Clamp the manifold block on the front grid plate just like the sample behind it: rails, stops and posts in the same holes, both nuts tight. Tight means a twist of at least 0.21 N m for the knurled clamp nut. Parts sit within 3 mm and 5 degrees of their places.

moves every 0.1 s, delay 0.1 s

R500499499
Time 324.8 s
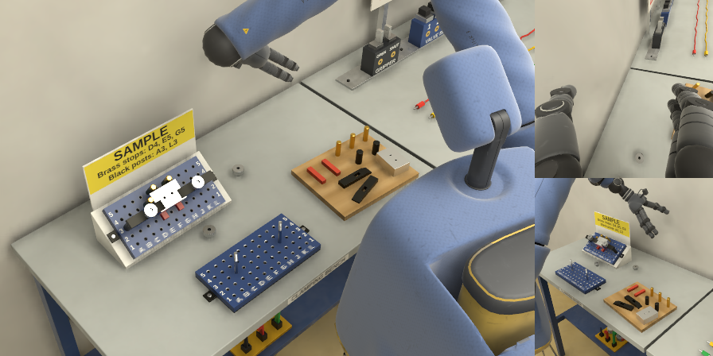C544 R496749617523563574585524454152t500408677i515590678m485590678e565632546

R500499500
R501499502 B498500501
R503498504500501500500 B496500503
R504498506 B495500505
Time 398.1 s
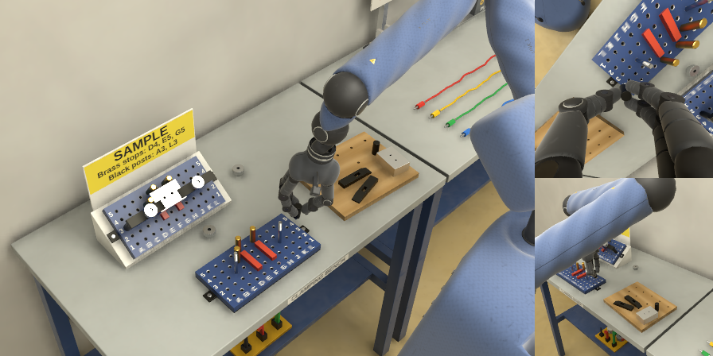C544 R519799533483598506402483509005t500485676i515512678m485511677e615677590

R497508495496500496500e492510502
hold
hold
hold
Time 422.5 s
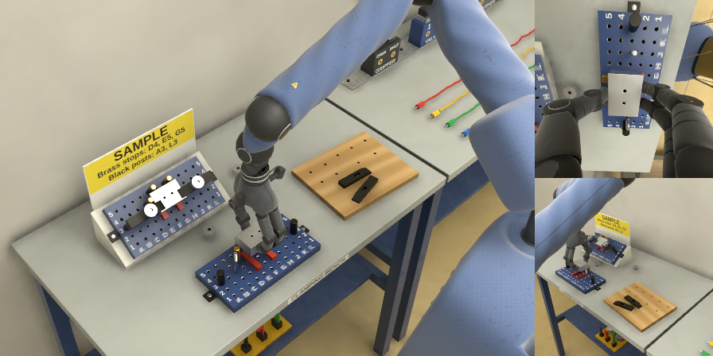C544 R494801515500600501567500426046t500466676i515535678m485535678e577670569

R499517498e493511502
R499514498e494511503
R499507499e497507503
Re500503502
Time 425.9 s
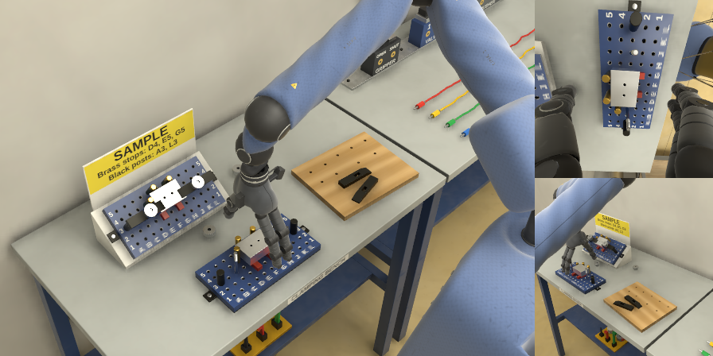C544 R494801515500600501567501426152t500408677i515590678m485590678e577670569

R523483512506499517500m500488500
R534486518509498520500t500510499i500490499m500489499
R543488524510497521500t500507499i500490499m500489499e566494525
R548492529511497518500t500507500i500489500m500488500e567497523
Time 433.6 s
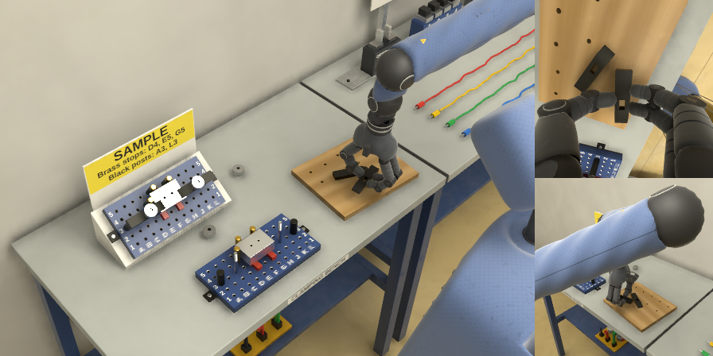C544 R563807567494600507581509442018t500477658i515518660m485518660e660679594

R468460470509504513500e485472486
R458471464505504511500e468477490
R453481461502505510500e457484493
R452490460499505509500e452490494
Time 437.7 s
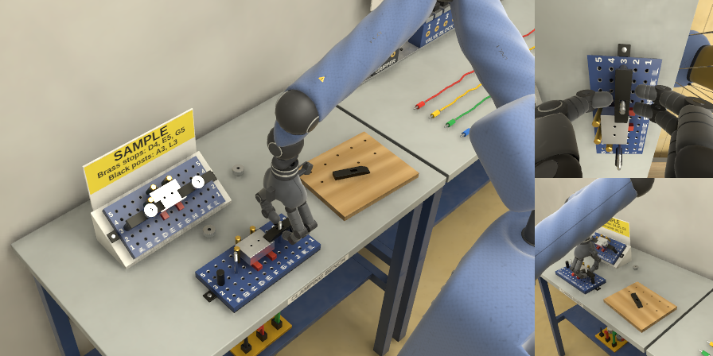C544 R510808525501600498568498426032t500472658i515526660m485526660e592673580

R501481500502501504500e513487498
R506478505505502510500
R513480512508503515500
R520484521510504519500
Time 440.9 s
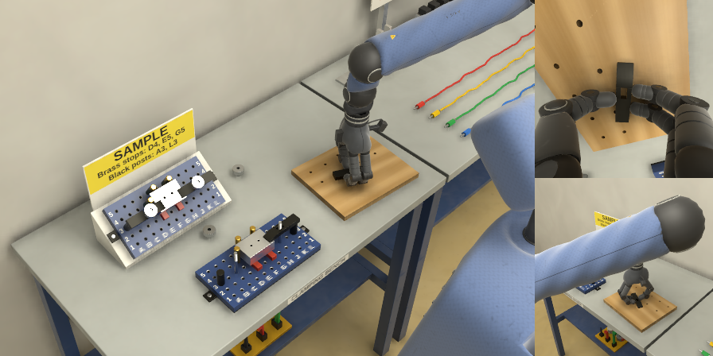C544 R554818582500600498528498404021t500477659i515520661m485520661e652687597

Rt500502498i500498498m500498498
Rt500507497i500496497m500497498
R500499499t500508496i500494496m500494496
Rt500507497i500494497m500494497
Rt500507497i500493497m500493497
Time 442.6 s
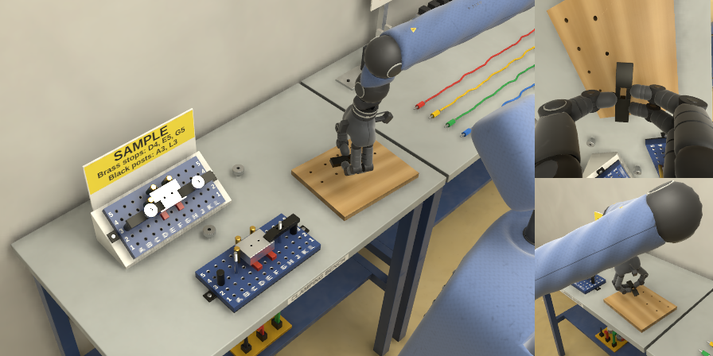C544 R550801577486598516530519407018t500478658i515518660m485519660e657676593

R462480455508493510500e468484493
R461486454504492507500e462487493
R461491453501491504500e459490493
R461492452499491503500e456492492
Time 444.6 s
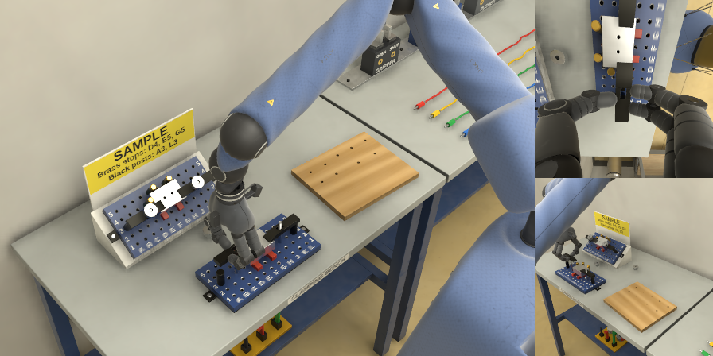C544 R482799499500600499568499426018t500478658i515518660m485518660e564668558

hold
hold
R499500499500500502500t500508496i500494498m500493497
R499502500501500503500
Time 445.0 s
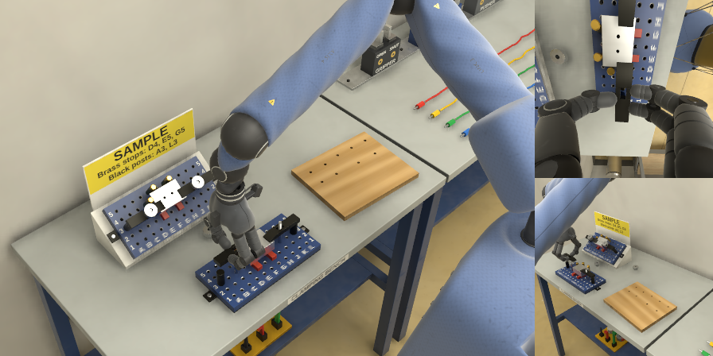C544 R482799499500600499568499426018t500478658i515518660m485518660e564668558

R500504500
R500507499
R500513498
R500517498
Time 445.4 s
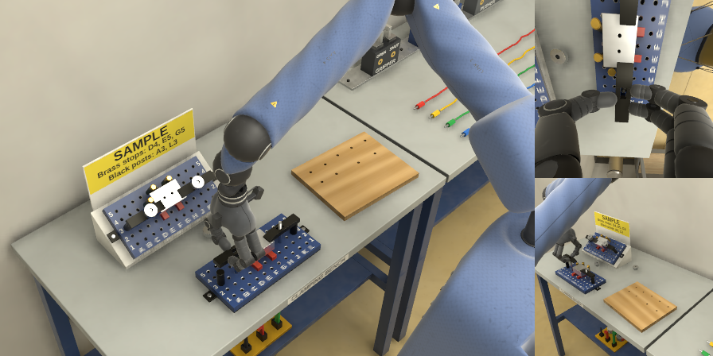C544 R481801499497600500568501426018t500478658i515518660m485518660e564670559

R500514499
R500509499
hold
hold
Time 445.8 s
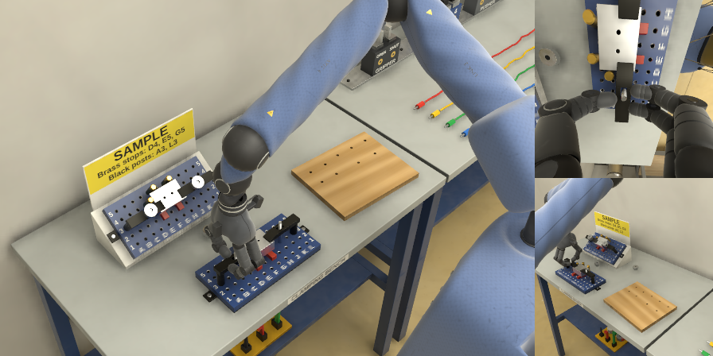C544 R481808499498600500568501426018t500478658i515518660m485518660e562674560

hold
R500500499t500506497i500495499m500495498
Rt500502499i500498499m500498499
R500499499t500499500i500501500m500501500
Rt500498500i500502500m500502500
Rt500497500i500503500m500503500
Rt500496500i500504500m500504500
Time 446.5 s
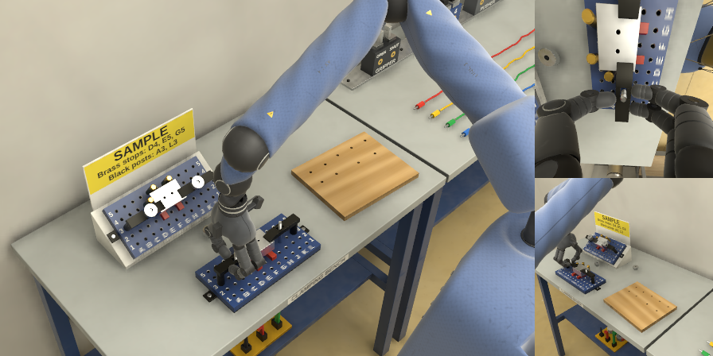C544 R481808499497600500568502426021t500476658i515520660m485520660e562674560

Rt500496500i500506500m500505500
Rt500498500
hold
Ri500501500
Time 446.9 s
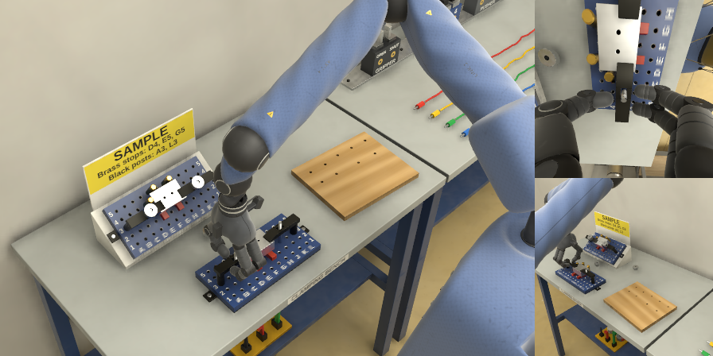C544 R481808499497600500568502426030t500472658i515525660m485525660e562674560

R500498498
R500491498
R500482499e505489497
R500472499e509482496
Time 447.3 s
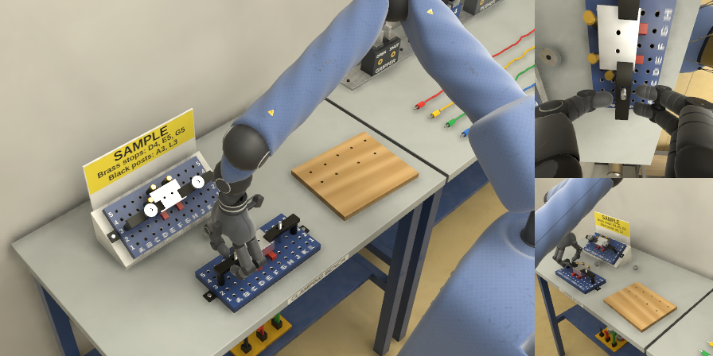C544 R481806499497600500568502426031t500472658i515526660m485526660e562673560

R500466498
R500476498
hold
hold
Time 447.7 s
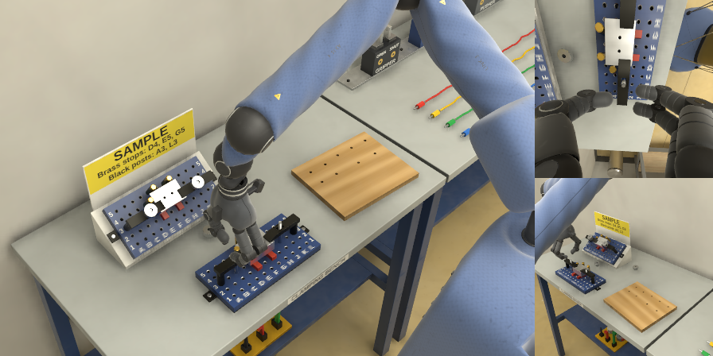C544 R482795499497600500568502426031t500472658i515526660m485526660e566666558

hold
Rt500500501m500501500
Rt500493508i500507507m500508507
Rt500474518i500527517m500528517
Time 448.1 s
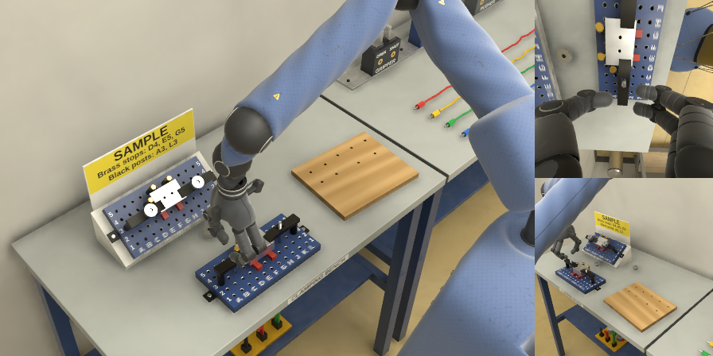C544 R481795499497600500568502426032t500472659i515526660m485526660e566666558

Rt500456519i500549518m500549518
Rt500450510i500554509m500554509
Rt500466502m500536501
Rt500479497i500517498m500517498
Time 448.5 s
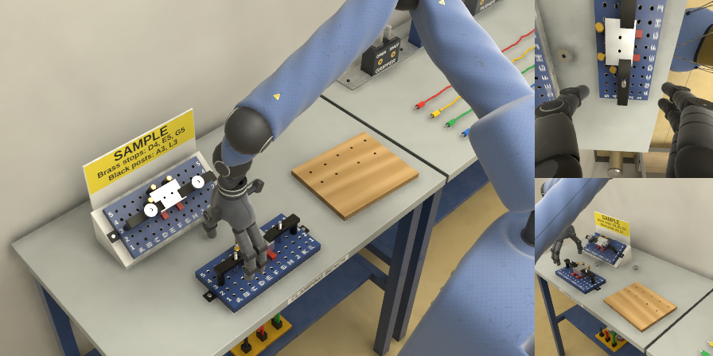C544 R481795499497600500568502426136t500422679i515581680m485581680e566666558

hold
hold
R499492501501496503500t500503499i500496500m500496500
R498484504503492507500t500512500i500488500m500488500
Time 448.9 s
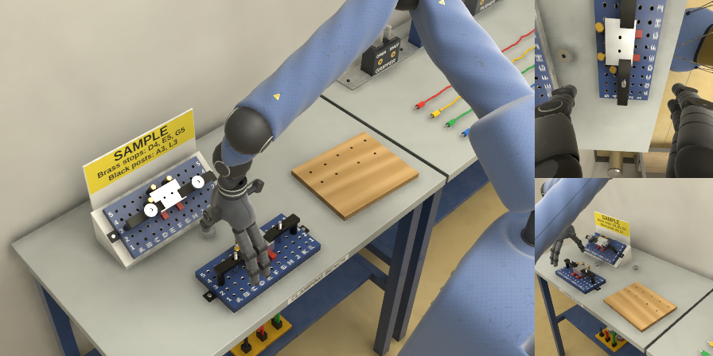C544 R481795499497600500568502427152t500409677i515590678m485590678e566666558

R495481511504486509500t500512500i500489500m500488500
R493484517505480509500t500510499i500490499m500489499
R489488523507475508500t500507499i500490499m500489499e519488504
R487492525507472506500t500506500i500489500m500489500e515489502
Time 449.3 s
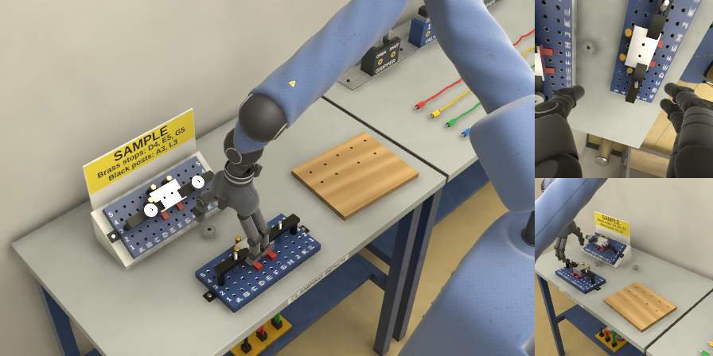C544 R479788506484599504583515446129t500423677i515576678m485575678e573661560

R487495526507470502500t500506500i500488500m500488500
R487497526508469500500t500506500i500488500m500487500
R488500525508469499500t500507500i500488500m500488500
R488502524508470499500t500508500i500488500m500488500e500496496
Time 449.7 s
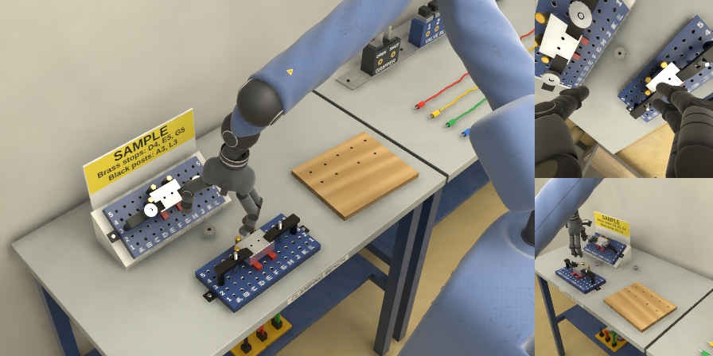C544 R473787517480598506597521489107t500431677i515561678m485559678e578656559

R488506524507470498500t500509500i500488500m500488500e497497495
R487509524506470497500t500509500i500488500m500488500
R488515521504470494500t500509500i500488500m500488500
R490521517503472492500t500510500i500488500m500488500
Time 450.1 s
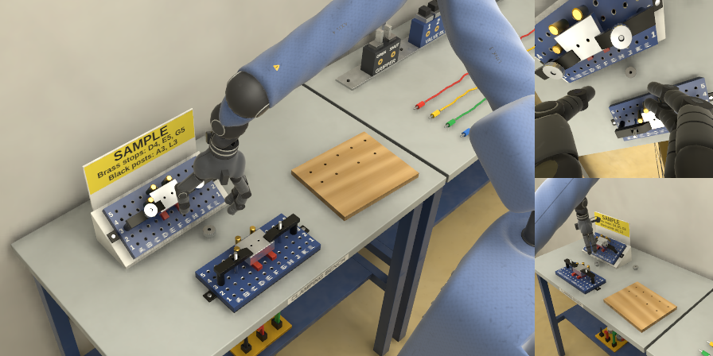C544 R468790528482598506593515534082t500441677i515547678m485545678e577655557

R493525512500476489500t500510500i500488500m500488500
R495526506498481488500t500512500i500488500m500489500
R497528502498488490500t500512500i500495500m500495500
R499527500499494495500t500512500i500495500m500496500e479517494
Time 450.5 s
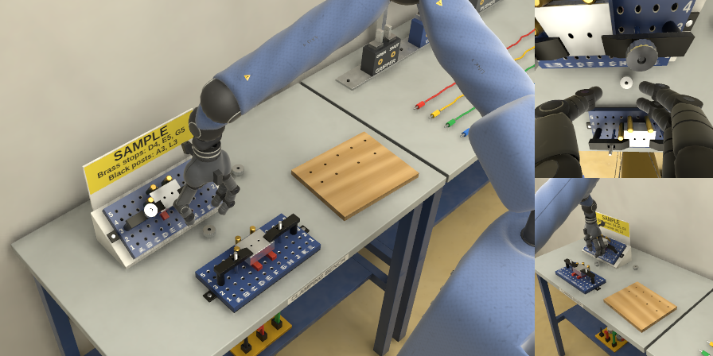C544 R465802533497600500578502563055t500454677i515532678m485532678e566660553

R500522499t500512500i500497500
R501516498t500501500i500498500
R501508498t500504499i500494499m500494499
R500502499t500501500i500499500m500500501
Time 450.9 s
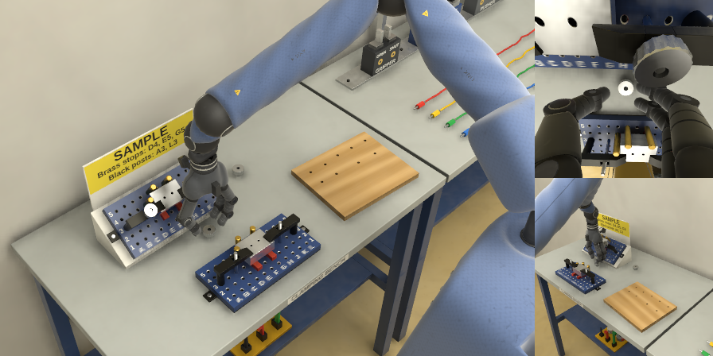C544 R466811533500600500576500565042t500464677i515529678m485529678e560665552

Rt500507499i500497499m500497499
Rt500502500i500502500m500502500
R500500499t500503500i500499500m500498500
R500505499i500502501m500502501
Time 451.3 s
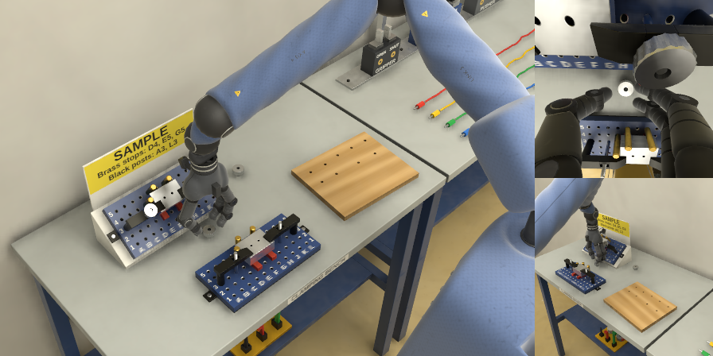C544 R466811533499600500576501565036t500469676i515527677m485527678e560666552

R501510500
R501513499
R500512499t500503500i500496500m500495500
R499507498t500504501i500495500
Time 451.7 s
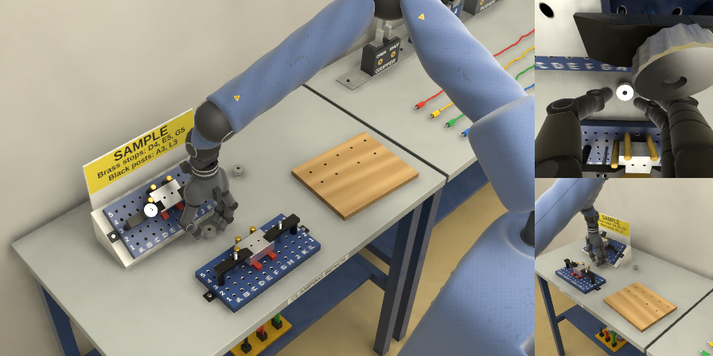C544 R466816534500600500576500565035t500470676i515528678m485528678e559668553

Rt500504501i500495500m500494500
R500499499t500505500i500495500m500494500
Rt500506500i500495500m500494500
Rt500503500i500495500m500498500
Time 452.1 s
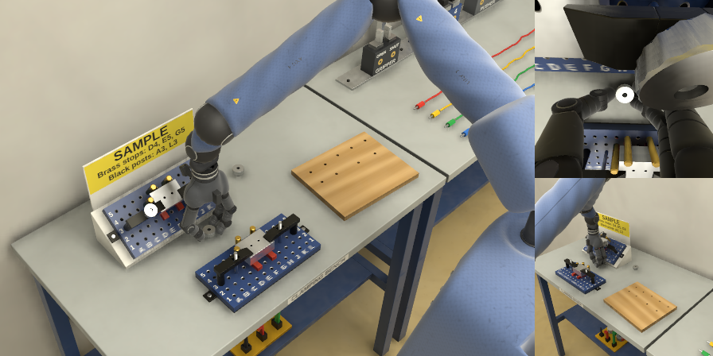C544 R466817534499600500576500565024t500475677i515522678m485521679e558670554

Rt500503499i500498499m500497499
Rt500508497i500495498m500493498
Rt500513495i500491497m500489496
Rt500515494i500489496m500488495
R500495498
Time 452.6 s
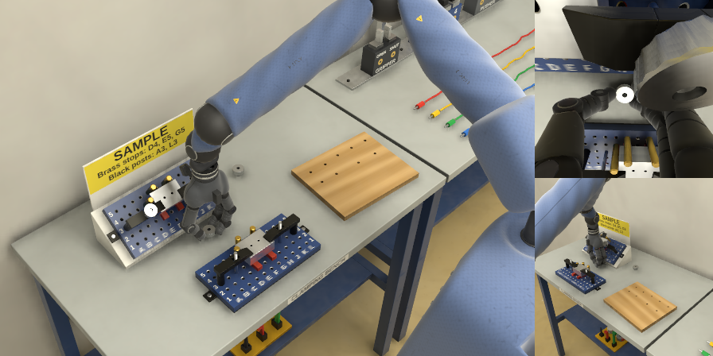C544 R466817534499600500576501565021t500477677i515521678m485520679e558670554

R500490498m500488496
R500481499
R500472499
R500459499
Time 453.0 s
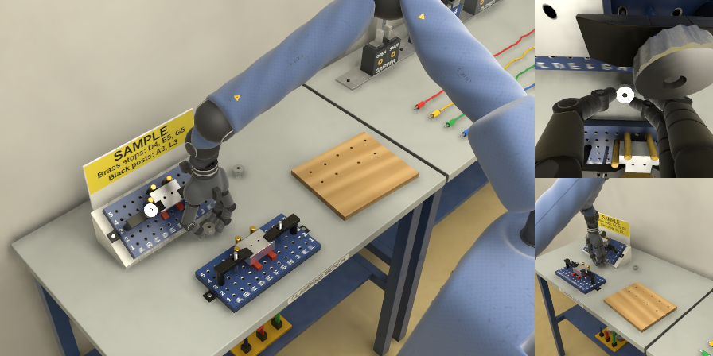C544 R466813534499600500576501565020t500477676i515520678m485520678e560667553

R501451498501498500500
R504454493503490506500e522467491
R508465486506479511500
R512476479507471511500
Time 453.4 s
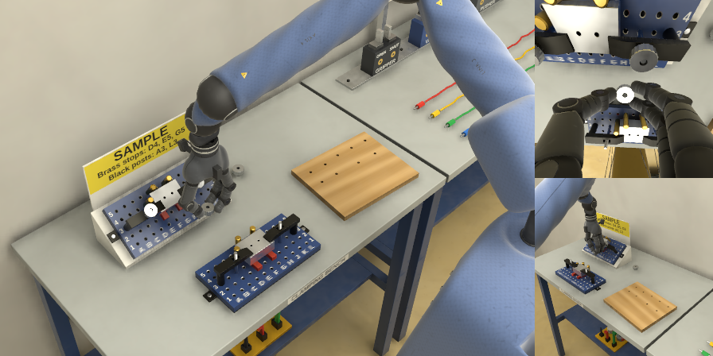C544 R466795533496600502572502570020t500477676i515520678m485520678e567655550

R514484474507466508500
R514491471506464503500
R514495471506463499500
R514497471506463498500e502483481
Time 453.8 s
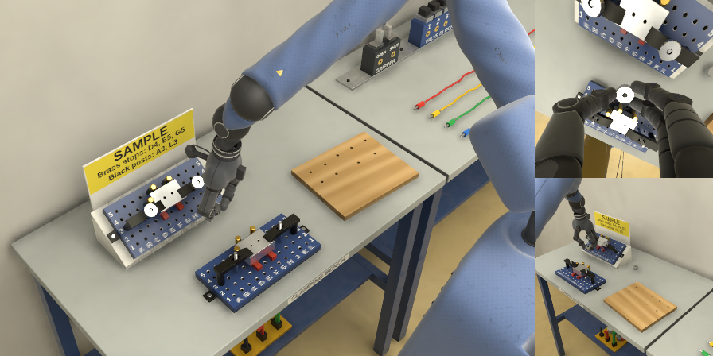C544 R471788523482598506531500595020t500477676i515520678m485520678e576643545

R515498472505462497500e501484480
R516499471504463495500e498488480
R515501470503465492500e492491479
R512503472500470489500e486496479
